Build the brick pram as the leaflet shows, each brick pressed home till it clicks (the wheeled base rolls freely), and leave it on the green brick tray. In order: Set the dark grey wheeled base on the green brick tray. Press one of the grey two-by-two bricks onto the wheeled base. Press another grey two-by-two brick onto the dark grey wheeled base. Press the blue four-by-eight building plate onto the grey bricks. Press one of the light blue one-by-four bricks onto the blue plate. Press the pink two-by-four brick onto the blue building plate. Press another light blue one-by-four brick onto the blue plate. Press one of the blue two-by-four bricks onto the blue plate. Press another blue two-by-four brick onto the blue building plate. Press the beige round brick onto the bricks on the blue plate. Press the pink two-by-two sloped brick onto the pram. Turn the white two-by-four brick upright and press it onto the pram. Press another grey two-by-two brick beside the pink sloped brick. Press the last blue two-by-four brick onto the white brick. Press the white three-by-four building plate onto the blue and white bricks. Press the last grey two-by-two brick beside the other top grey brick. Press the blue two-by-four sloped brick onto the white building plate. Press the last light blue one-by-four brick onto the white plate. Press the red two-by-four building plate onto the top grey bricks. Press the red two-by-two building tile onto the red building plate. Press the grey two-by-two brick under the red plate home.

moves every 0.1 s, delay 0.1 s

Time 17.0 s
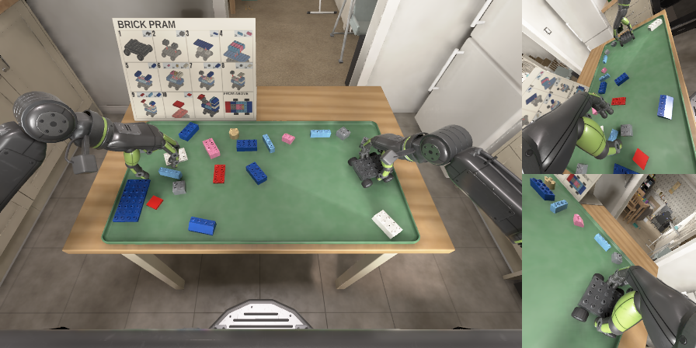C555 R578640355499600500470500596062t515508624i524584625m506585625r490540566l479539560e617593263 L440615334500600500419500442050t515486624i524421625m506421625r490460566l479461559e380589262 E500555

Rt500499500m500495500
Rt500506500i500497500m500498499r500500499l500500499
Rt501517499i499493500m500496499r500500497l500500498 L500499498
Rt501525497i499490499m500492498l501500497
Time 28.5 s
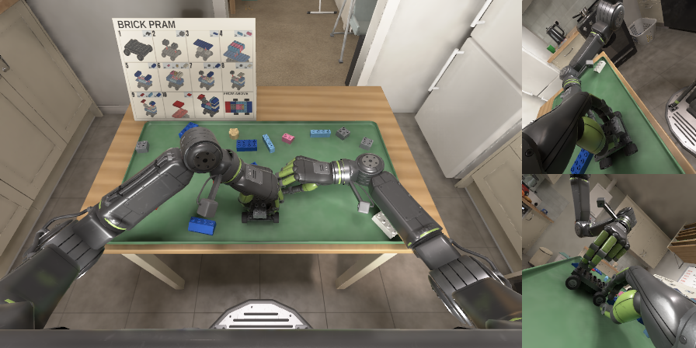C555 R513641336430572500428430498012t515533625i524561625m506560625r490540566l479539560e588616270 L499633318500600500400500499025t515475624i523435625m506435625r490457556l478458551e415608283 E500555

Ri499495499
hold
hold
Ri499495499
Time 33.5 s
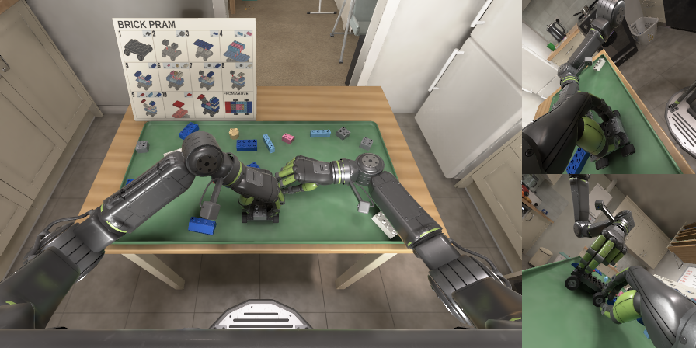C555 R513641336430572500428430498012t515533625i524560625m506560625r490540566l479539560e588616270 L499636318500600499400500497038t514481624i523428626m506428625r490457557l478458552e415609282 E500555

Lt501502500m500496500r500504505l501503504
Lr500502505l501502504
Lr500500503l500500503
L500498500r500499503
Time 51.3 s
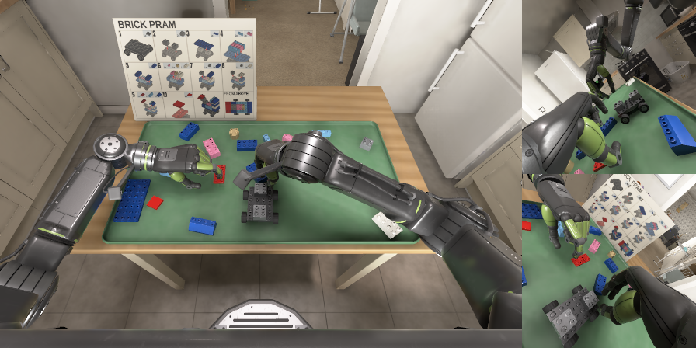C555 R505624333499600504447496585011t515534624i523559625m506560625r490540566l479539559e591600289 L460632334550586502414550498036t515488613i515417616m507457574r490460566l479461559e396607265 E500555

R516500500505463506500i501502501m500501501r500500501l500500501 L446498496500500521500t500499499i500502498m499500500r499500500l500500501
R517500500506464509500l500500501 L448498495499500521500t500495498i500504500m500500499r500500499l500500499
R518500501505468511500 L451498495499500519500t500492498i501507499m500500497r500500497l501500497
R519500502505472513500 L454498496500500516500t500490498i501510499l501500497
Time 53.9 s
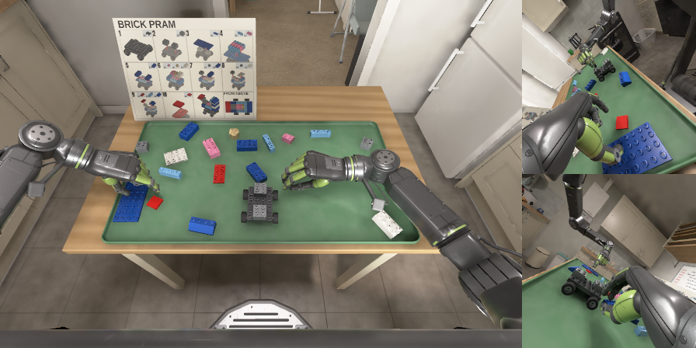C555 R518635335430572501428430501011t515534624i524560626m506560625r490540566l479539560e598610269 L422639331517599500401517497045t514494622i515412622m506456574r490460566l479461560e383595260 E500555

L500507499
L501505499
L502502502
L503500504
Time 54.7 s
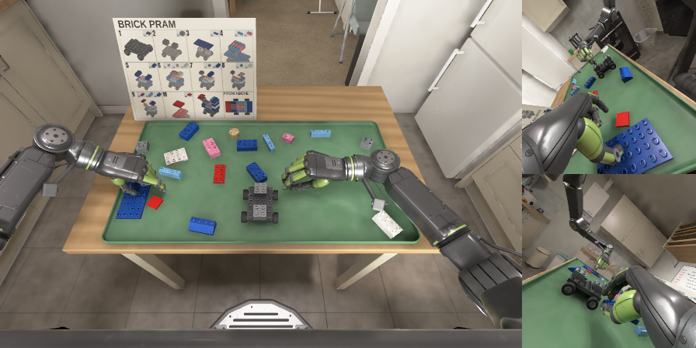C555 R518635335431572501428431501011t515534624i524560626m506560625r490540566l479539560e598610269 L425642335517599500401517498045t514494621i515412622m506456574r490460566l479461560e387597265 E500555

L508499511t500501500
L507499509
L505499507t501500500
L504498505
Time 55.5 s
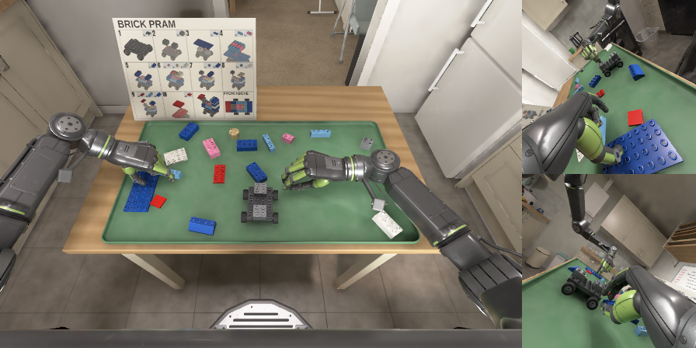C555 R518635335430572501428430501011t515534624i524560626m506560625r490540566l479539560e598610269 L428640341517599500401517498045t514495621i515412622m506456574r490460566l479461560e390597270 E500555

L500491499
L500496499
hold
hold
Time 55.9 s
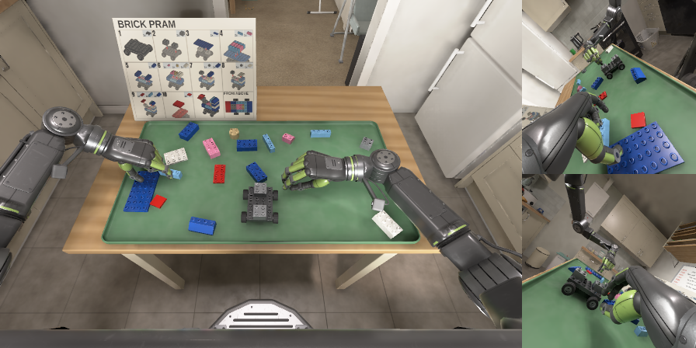C555 R518635335430572501428430501011t515534624i524560626m506560625r490540566l479539560e598610269 L428637341517599500401517498045t513495621i515412622m506456574r490460566l479461560e389596270 E500555

L499494498500500501500t502498498i500504495
L496489498500500503500t502494492i500505493
R501499499 L488490499501500508500t501494491i500504492
L480495499500500512500t500495492i500503494
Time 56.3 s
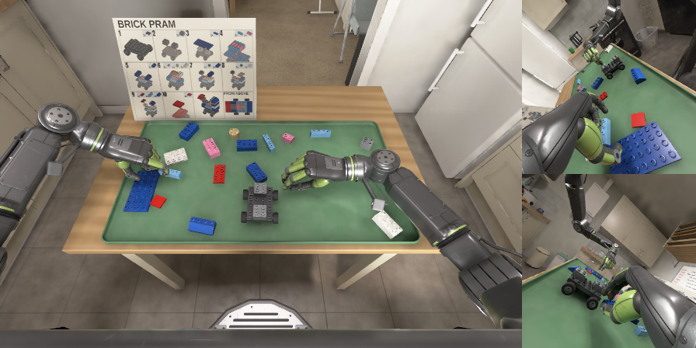C555 R518635335430572501428430501011t515534624i524560626m506560625r490540566l479539560e598610269 L425634341511599501401511498037t515489615i515417615m506456574r490460566l479461560e388594270 E500555

L480498499500501511500t500497500i500503499m500500499r500500499l500500499
L486499499500501507500t501491499i501510497m500500497r500500497l500500498
L493499500t500500498i500500499m499500500r500499500l501500500
Lm500500501r500500501
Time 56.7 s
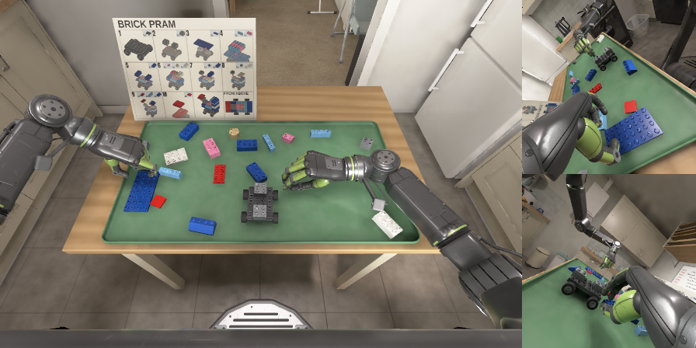C555 R519635335430572501428430501011t515534624i524560626m506560625r490540566l479539560e598610269 L418634341500600500400500498027t515483612i516424612m506456573r490460565l479461558e386592271 E500555

L501499499500500501500l500500501
hold
hold
hold
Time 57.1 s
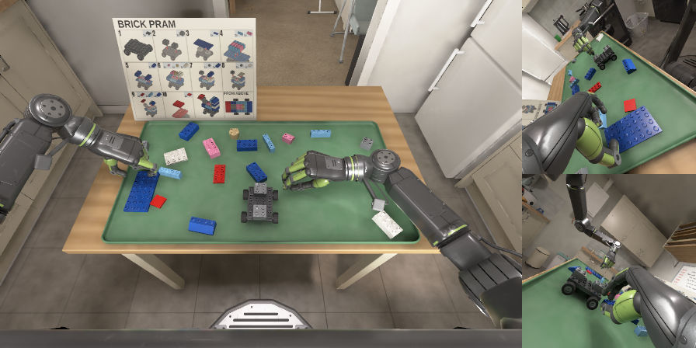C555 R519635335430572501428430501011t515534624i524560626m506560625r490540566l479539560e598610269 L418634341499600500400499498034t515487610i515419612m506456574r490460566l478461560e386592271 E500555

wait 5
L499505496
L498512494500501500500
L497515493
L497515494500501500500
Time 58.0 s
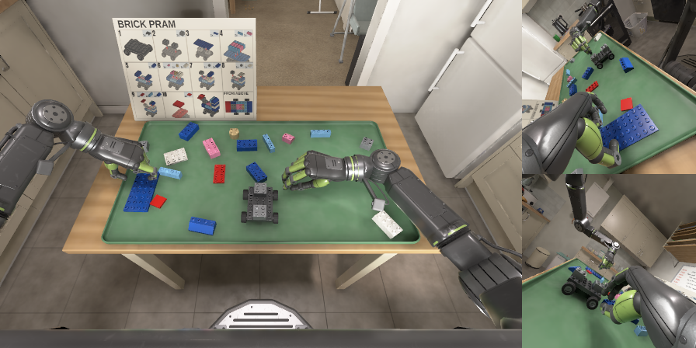C555 R519635335430572501428430501011t515534624i524560626m506560625r490540566l479539560e598610269 L418639339499600500400499499034t515487610i515419612m506456574r490460566l478461560e386593269 E500555

L498517495500501500500
L499519496
L500516497500501500500
L500510499
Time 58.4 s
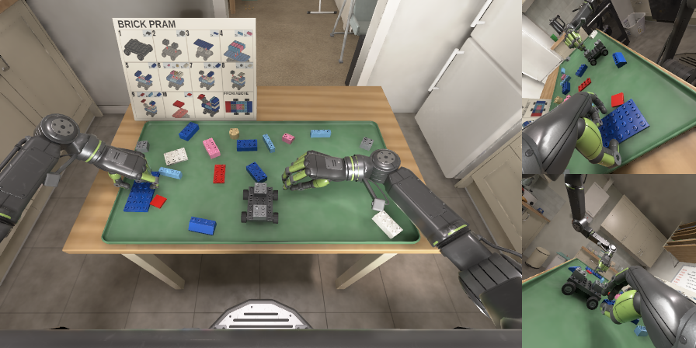C555 R519635335430572501428430501011t515534624i524560626m506560625r490540566l479539560e598610269 L417647338500600500400500501034t515487610i515419612m506456574r490460566l478461560e387595268 E500555

L501504499
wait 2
Lt500500501
Lt501495497
hold
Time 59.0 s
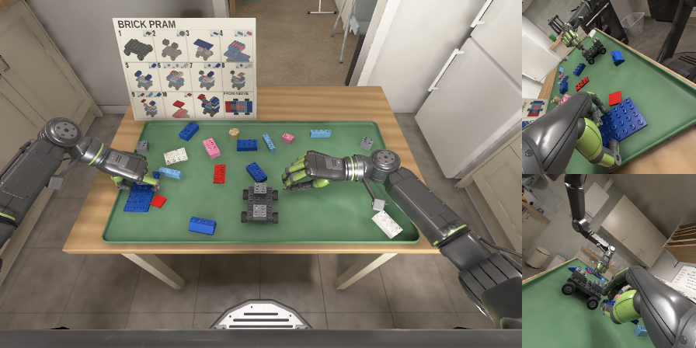C555 R519635335430572501428430501011t515534624i524560626m506560625r490540566l479539560e598610269 L417647338499600500400499501035t515487610i515419612m506456574r490460566l478461560e387595268 E500555

hold
Lt500500501i500503500
Lt500498500i501506499m500500498r500500498l501500499
Lt500495500i501509499m500500497r500500497l501500497
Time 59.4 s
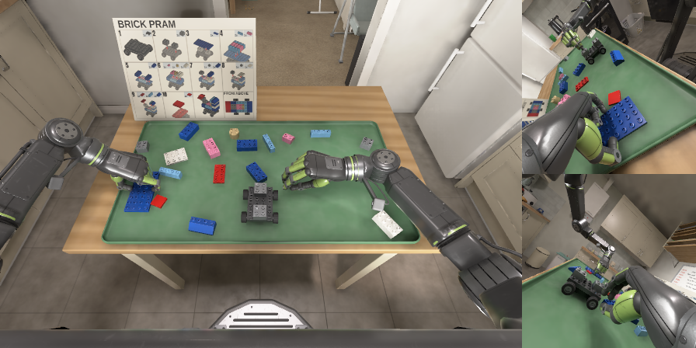C555 R519635335430572501428430501011t515534624i524560626m506560625r490540566l479539560e598610269 L417648338500600500400500501032t516484608i515418612m506456574r490460566l478461560e387596268 E500555

R500500499 L500498499t500493499m500500497
R496503499 L500492499m500500497r500500497l501500497
R491506500 L500482499i501508498m500500497r500500497
R489507500 L502465499m500500497l500500498
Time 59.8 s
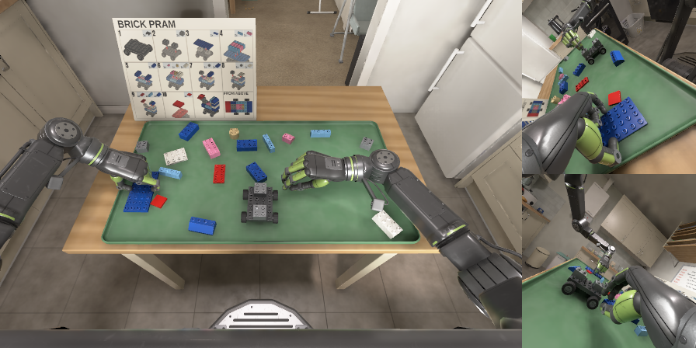C555 R517636335430572501428430501011t515534624i524560626m506560625r490540566l479539560e596611269 L417646338499600500400499501032t516485609i515419612m506456570r490460562l479461556e386594268 E500555

R489507500 L507453499m500500497r500500497l500500498
R493507499 L526459495
R496506499 L547473491m500500497r500499497l500499498e502499504
R499506499 L560487489
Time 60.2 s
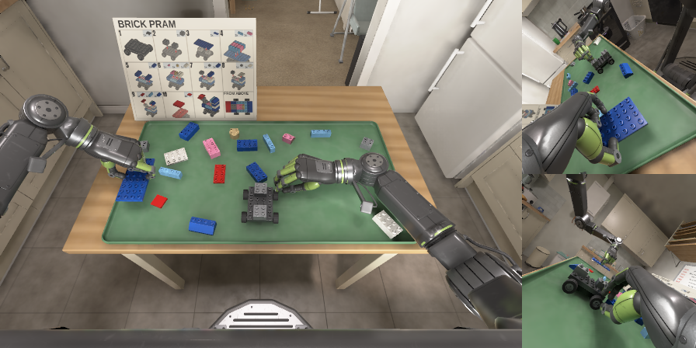C555 R513639335430572501428430501011t515534624i524560626m506560625r490540566l479539560e593612270 L424630337499600500400499501032t516485609i515419612m506456567r490460559l479461554e385591269 E500555

R501505500 L565495489500499500500m500500497l500499498
R501504500 L567499488m500499498r500499498
R501502499 L566499488
Ri499498499 L565499489
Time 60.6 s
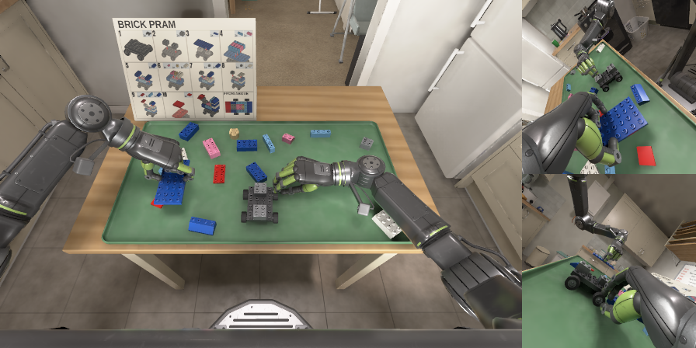C555 R513641335430572502428430501012t515534624i524562626m506560625r490540566l479539560e592613270 L452628333499600500400499500032t516485609i515419612m506456564r490459557l478459552e393598275 E500555

L565499489m500499499r499498499l500499499
L566499489
Ri499497499 L565499489501499499500
Ri499496499 L560500489
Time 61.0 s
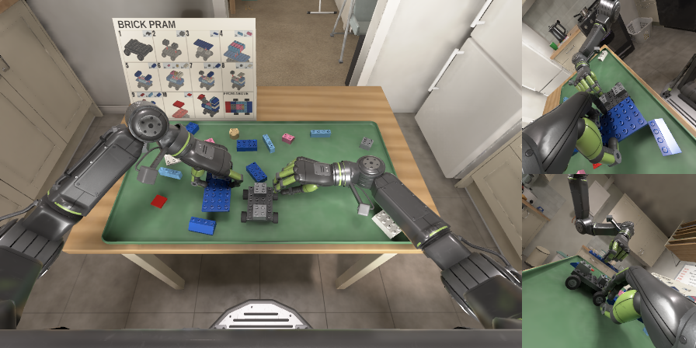C555 R513641335430572502428430501013t515534624i524562626m506560625r490540566l479539560e592613270 L480628328499600500400499500033t516485609i515419612m506455563r490457556l478458551e408604283 E500555

L552502490
L532508494
Ri499495498 L513512497
L501509499
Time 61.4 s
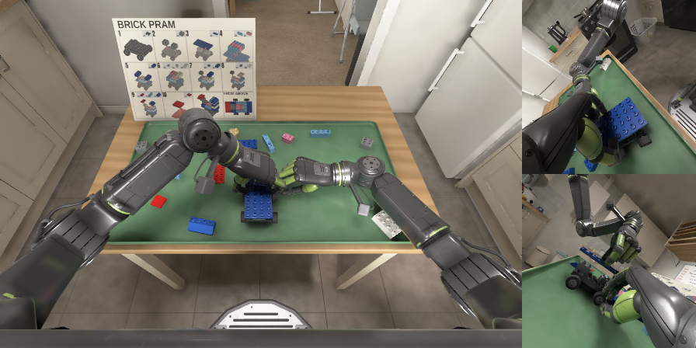C555 R513641335430571502429430501013t515534624i524563626m506560625r490540566l479539560e592613270 L499631325499600501400499499033t516485609i515419612m506454563r490457556l478458551e418607286 E500555

Ri500494498
hold
R500501499i500494499
hold
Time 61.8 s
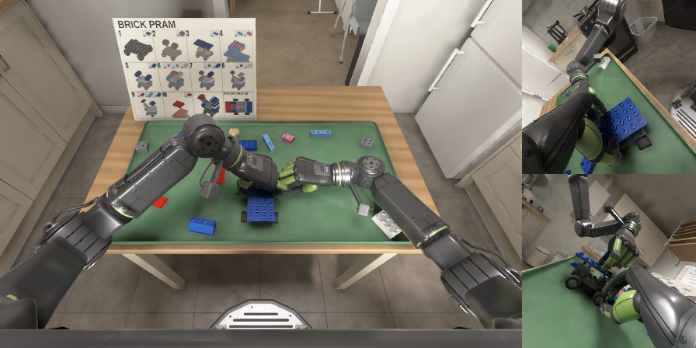C555 R513641335430572502428430501012t515534624i524562625m506560625r490540566l479539560e592613270 L499632326500600501400500499033t516485609i515419612m506454563r490457556l478458551e418607286 E500555

Ri499493499
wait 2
Ri498493498
hold
L499500499
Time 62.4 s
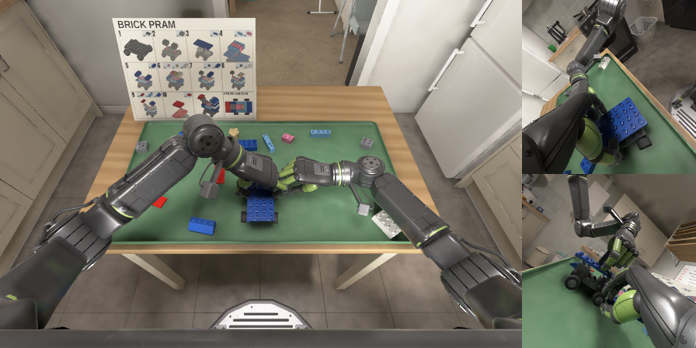C555 R513641335430571502429430501012t515534624i524561626m506560625r490540566l479539560e592613270 L499632326500600501400500499033t516485609i515419612m506454563r490457556l478458551e418607286 E500555

Ri499493497
hold
hold
hold
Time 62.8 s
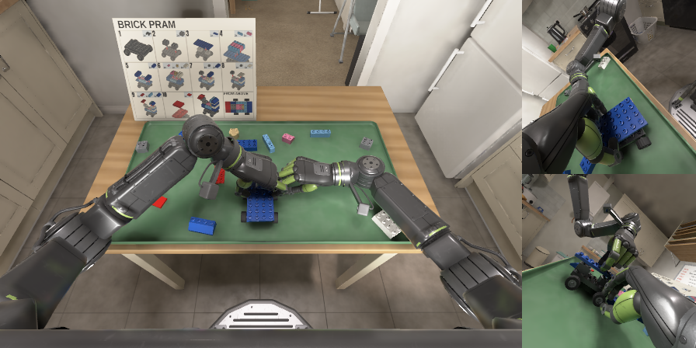C555 R513641335430571502429430501012t515534624i524561625m506560625r490540566l479539560e592613270 L499633325500600501400500499033t516485609i515419612m506454563r490457556l478458551e418607286 E500555

L500500500499502500500
L500501501498504500500
Ri499492498 L500502501498503500500
L500502500
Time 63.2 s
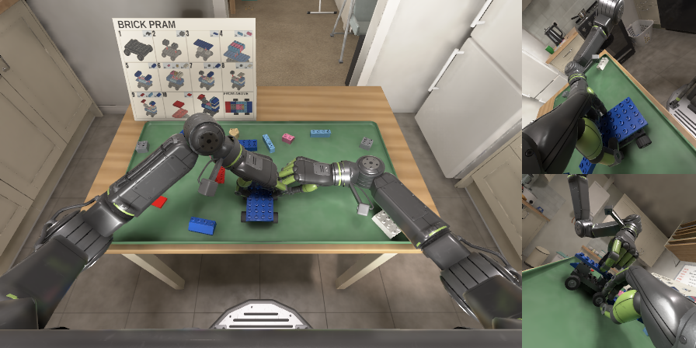C555 R513641335430571502429430501012t515534624i524561625m506560625r490540566l479539560e592613270 L499633326500600499400500503033t516485609i515419612m506454563r490457556l478458551e418607287 E500555

L500502499
L500502499
hold
hold
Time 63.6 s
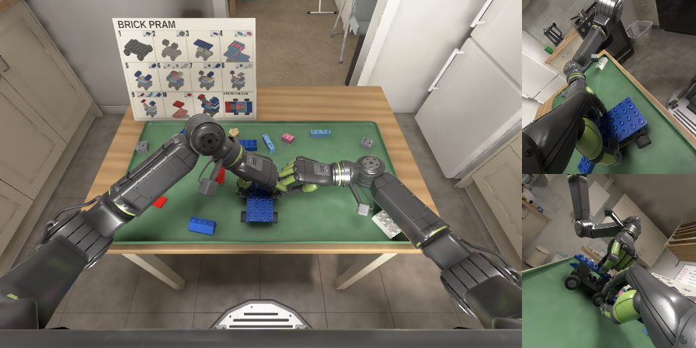C555 R513641336430571502429430501011t515534624i524561626m506560625r490540566l479539560e592613270 L499634326500600498400500503033t516485609i515419612m506454563r490457556l478458551e418607287 E500555

hold
Rm501501500
Ri498492497
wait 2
Rm500502500
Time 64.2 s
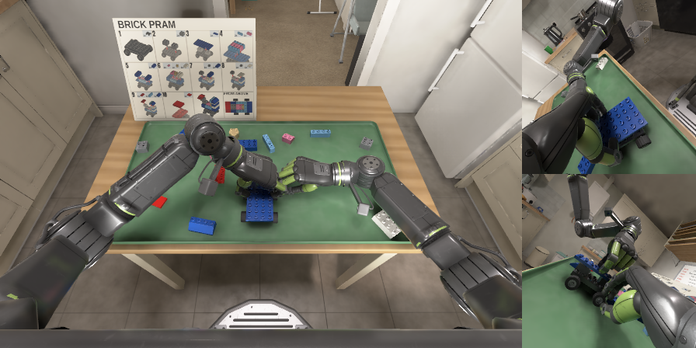C555 R513641336430571502429430501012t515534624i523561625m507560625r490540566l479539560e592613270 L499634326500600498400500503033t516485609i515419612m506454563r490457556l478458551e418607287 E500555

hold
L500500499500501500500
Rm500502501 L499500499500503500500
Ri499491497 L499500499500503500500
Rm499502502
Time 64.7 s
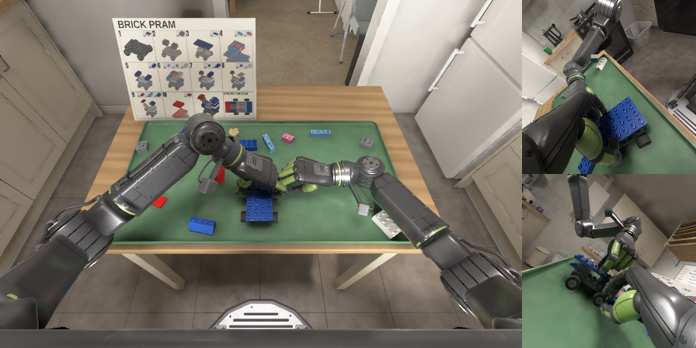C555 R513641335430571502429430501012t515534624i523561625m507560625r490540566l479539560e592613270 L498634326500600498400500506033t516485609i515419612m506454563r490457556l478458551e419607287 E500555

L500501499500500500500
Rm499502501 L500503499500499500500
L499508499
L498514499
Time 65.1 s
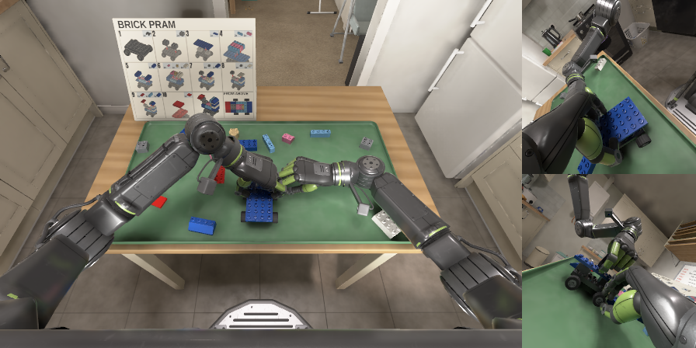C555 R513641336430571502429430501012t515534624i524561625m506560626r490540566l479539560e592613271 L499634326500600498400500505033t516485608i515420611m506454563r490457556l478458551e419607287 E500555

Ri499491498 L498517498
Rm501503501 L498515499499500502500
Rm501504501 L498513499499500503500
L498513499499500503500
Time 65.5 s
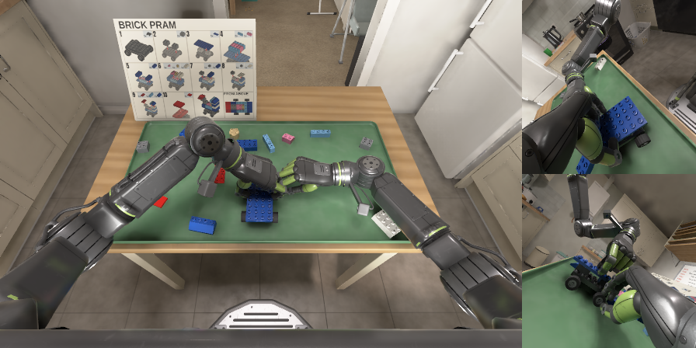C555 R513641336430571502429430501011t515534624i524560626m506559625r490540566l479539560e592613271 L499636327500600499400500505033t516485607i515419610m506454563r490457556l478458551e419607287 E500555

Rm501504501 L498513499499500504500
Ri498491497m501505501 L498513499499500504500
L498513499499500504500
hold
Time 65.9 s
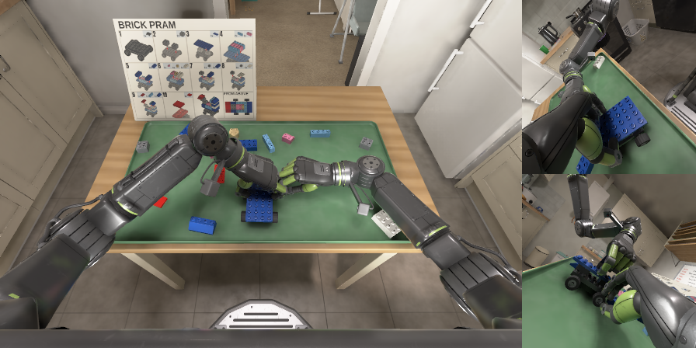C555 R513641336430571502429430501011t515534624i524560626m507559625r490540566l479539560e592613271 L499636327497600499400497505034t517485607i515419609m506454563r490457556l478458551e419607288 E500555

Ri499491496 L498513498499500503500
L498512498499500504500
Rm500505502 L498508499499500501500
L498500500499500496500
